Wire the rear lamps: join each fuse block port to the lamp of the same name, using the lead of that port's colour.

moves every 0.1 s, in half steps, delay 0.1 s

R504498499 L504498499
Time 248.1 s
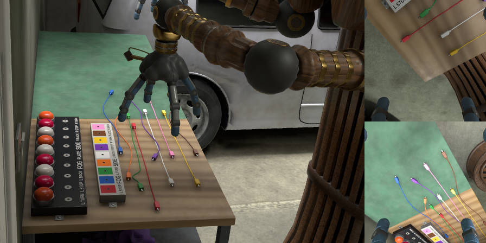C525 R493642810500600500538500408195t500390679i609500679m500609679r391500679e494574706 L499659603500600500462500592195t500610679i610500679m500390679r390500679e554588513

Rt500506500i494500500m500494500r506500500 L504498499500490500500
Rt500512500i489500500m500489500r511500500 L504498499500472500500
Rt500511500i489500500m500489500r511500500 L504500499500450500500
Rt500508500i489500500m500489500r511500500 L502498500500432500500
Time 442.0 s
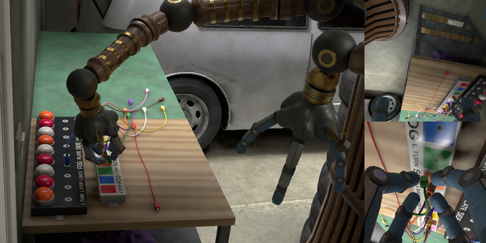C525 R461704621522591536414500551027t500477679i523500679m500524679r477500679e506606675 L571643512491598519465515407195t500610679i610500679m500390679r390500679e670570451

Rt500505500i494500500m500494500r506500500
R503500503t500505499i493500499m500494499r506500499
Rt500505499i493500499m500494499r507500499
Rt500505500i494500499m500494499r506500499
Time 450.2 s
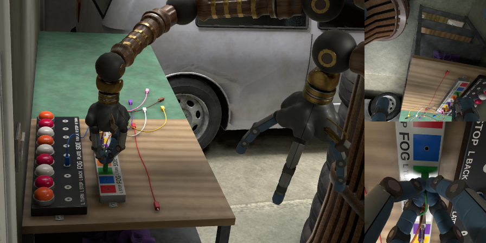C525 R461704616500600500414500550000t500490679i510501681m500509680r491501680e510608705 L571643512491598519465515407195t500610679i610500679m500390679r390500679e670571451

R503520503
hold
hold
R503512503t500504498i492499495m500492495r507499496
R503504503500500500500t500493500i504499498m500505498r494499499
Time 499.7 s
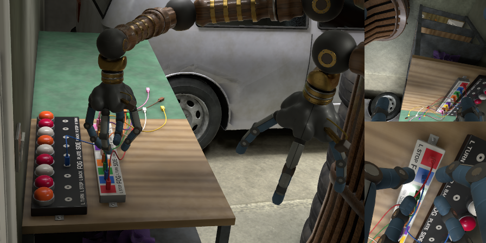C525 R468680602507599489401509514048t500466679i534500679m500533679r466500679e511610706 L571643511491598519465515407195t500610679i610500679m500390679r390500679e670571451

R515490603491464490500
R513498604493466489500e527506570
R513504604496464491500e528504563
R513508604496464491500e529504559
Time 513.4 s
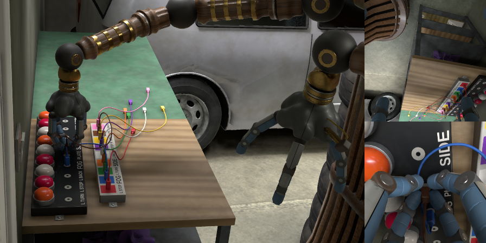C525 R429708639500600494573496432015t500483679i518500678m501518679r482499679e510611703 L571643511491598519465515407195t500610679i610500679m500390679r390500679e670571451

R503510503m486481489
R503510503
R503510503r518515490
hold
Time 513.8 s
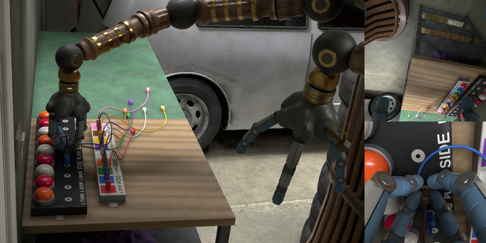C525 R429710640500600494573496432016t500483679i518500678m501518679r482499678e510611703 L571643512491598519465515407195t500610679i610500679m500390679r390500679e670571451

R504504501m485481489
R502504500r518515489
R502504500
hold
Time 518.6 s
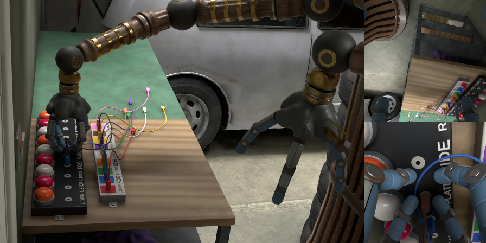C525 R429711642500600494573496432043t500469679i531500679m500531679r470501678e511612704 L571643511491598519465515407195t500610679i610500679m500390679r390500679e670571451

R502496501t500503500i498500500m500498500r501498501
R502480493506500501500t500509500i492500500m500492500r507499501
R504464483510500500500t500513500i489500500m500488500r512499500
R505462476508500500500t500513500i488500500m500488500r513500500
R503470477i488500500m500487500r513500500e489478472
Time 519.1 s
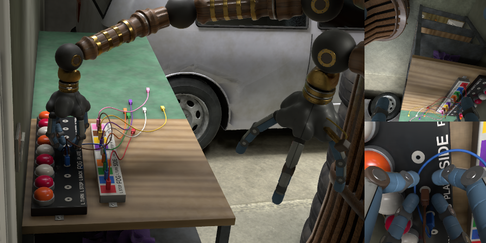C525 R429706639500600499573499432024t500479679i523500679m500523679r477500680e509608701 L571643512491598519465515407195t500610679i610500679m500390679r390500679e670571451

R503482485t500506499i494500499m500494499r507500499e493486479
R501490496i494500499m500494499r506500499
R502498501t500505498i494500497m500493496r507500496
R502500501t500501500i498500500m500498500r502500499
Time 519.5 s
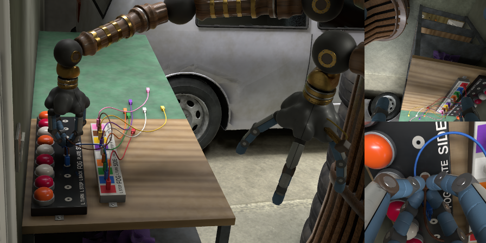C525 R429703636500600500573500432007t500487678i514500679m500514679r486500679e508606700 L571643511491598519465515407195t500610679i610500679m500390679r390500679e670571451

Rt500503499i496500498m500496498r506500497
R502500501t500507496i490500494m500489494r512501493
Rt500501499i498500499m500498499r502501499
Rt500504498i494500497m500493497r507501496
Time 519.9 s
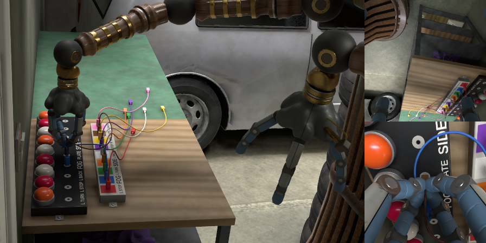C525 R429704636500600500573500432003t500489678i512500677m500512678r488499678e508606699 L571643511491598519465515407195t500610679i610500679m500390679r390500679e670571451

R503500503t500508496i489500494m500488494r512501493
R503502503t500509495i487500493m500487493r514501492
R500506502t500506497i490500495m500490495r511501494
R500508502t500498501i501500502m500502502r499501501
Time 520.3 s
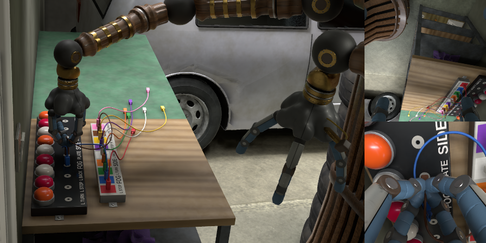C525 R429704636500600500573500432001t500489678i511500677m500510678r489499678e508607699 L571643512491598519465515407195t500610679i610500679m500390679r390500679e670571451

R502512501
R503514503m499502501
R503510503
R503514503
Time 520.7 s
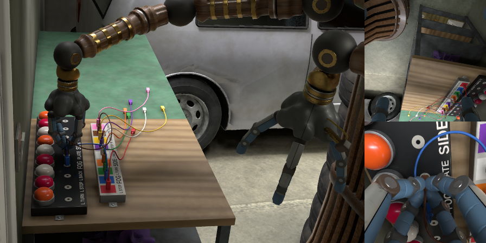C525 R429705636500600500573500432006t500487679i513500679m500512679r487500679e508608699 L571643511491598519465515407195t500610679i610500679m500390679r390500679e670571451

hold
Ri499501499
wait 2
R503514505i498501499
R503516505m498500501r500501501
R503518505
R503520505
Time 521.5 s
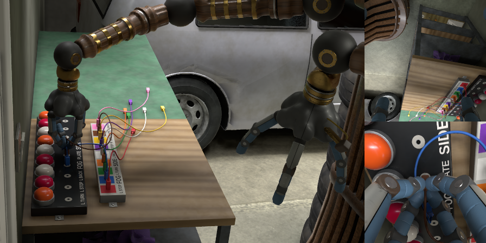C525 R429705636500600499573500432006t500487679i513500679m501513679r488500679e508608699 L571643511491598519465515407195t500610679i610500679m500390679r390500679e670571451

Ri497501499
hold
Rr499501501
Rm497500501
R503522505
Ri497501498
R503526505
Rt500501500
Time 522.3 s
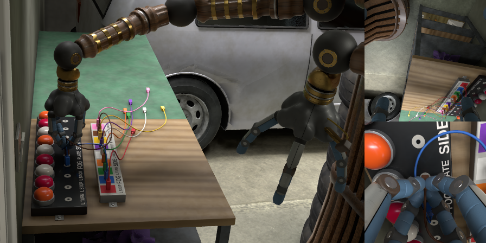C525 R429705635500600499573499432005t500487679i513500679m501512679r488499679e508608698 L571643511491598519465515407195t500610679i610500679m500390679r390500679e669570451

R501528506i496501498m496501501r499502501
Ri498501499
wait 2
R503524505m495501501r498502501
R503518505
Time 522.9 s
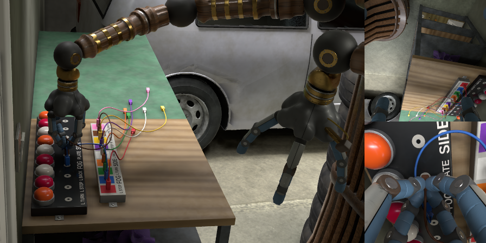C525 R429705635500600499573499432005t500487679i513500679m501512679r488499679e508608698 L571643511491598519465515407195t500610679i610500679m500390679r390500679e669571451

R501510506
R499502506t500501499
R498502507i499500500m495501501
R497504505r499501501
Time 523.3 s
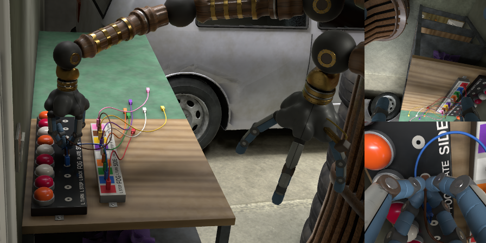C525 R429705636501600500573499432006t500488679i513500679m500513680r487501679e508608698 L571643512491598519465515407195t500610679i610500679m500390679r390500679e670571451

R499510504r501499500
R499516504m497499500
R499520506m497499500r502499499
R499522506m498499500
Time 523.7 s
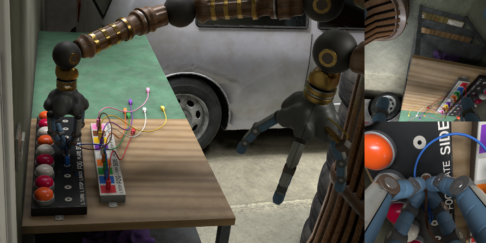C525 R428705636501600500573499432006t500488679i513500679m498514680r486500680e508608698 L571642511491598519465515407195t500610679i610500679m500390679r390500679e670570451

R499526506m499499500
R499528506m500499500
Rr502500498
Rm501498499
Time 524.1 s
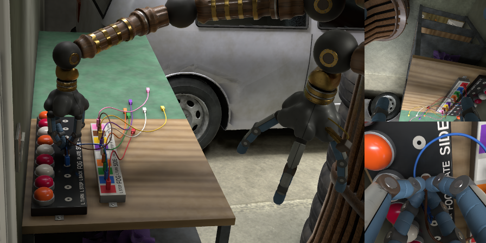C525 R429705636501600499573499432006t500488679i512500679m497513679r486500680e508609697 L571642511491598519465515407195t500610679i610500679m500390679r390500679e669570451

Rm502498499r503500498
hold
Rm503498500r502500499
R499522506m504497500
R499518504i500499501r503500499
R497510505m505497500r502500500
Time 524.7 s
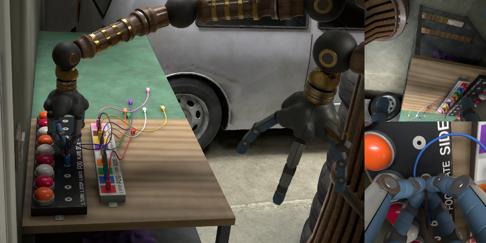C525 R428705636501600500573499432006t500488679i513500679m498513679r487500679e508609697 L571643511491598519465515407195t500610679i610500679m500390679r390500679e669571451

R495502505r501500500
R493502506i498499500e498494492
R493504506m503495498
R495510505i497499499m502494497
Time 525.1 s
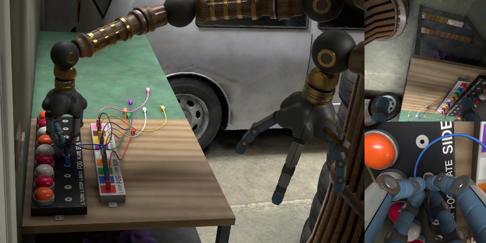C525 R427704635501600500573499432007t500488678i515500680m501515681r487500679e508607696 L571643511491598519465515407195t500610679i610500679m500390679r390500679e670571451

R498518507i496499498
R499522506m502493496
R498524507i496499498m502493496
R498528507i496499498m503493496
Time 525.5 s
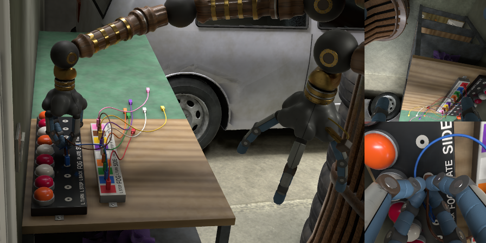C525 R427705636501600500573499432007t500488678i514500680m500515680r487500679e508608696 L571642511491598519465515407195t500610679i610500679m500390679r390500679e670570451

R497530505m503492496
R495530505i495500498
R496530507m503492496
Rm503491496
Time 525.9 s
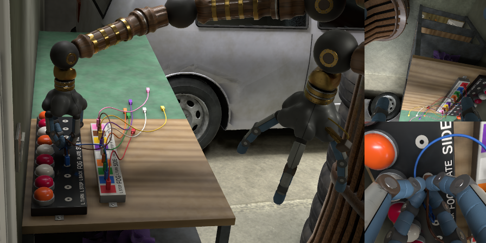C525 R428705635502600500573499432007t500488678i514499679m500514679r487500679e508609695 L571643511491598519465515407195t500610679i610500679m500390679r390500679e669570451

hold
Ri494500498
R496524507m503490495
R496520507m503489495
R491512506i493500498
R489504505
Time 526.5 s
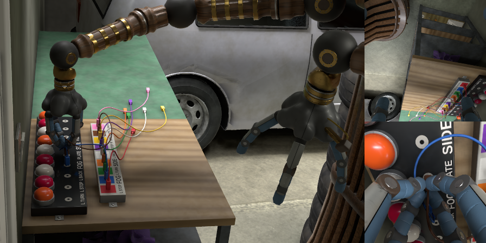C525 R427705636502600500573499432007t500488678i514500679m500515680r487500679e508608695 L571643511491598519465515407195t500610679i610500679m500390679r390500679e669571451

R485504506i492500497m503487494
R485506506m502486493
R487514507i490497495m500484492
R489520507i488496494m499482491
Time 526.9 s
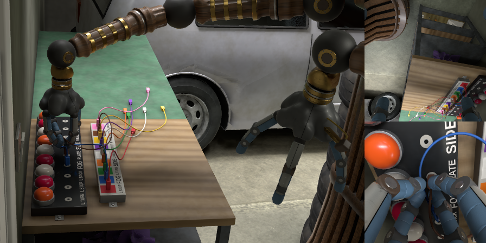C525 R426704635502600500573498432010t500488678i517503682m503518682r487500679e508608693 L571643512491598519465515407195t500610679i610500679m500390679r390500679e669571451

R491524506i487495493m498481490
R491528506i486495492m497480489
R489532507i485495492
R489534507i485495492m497480488
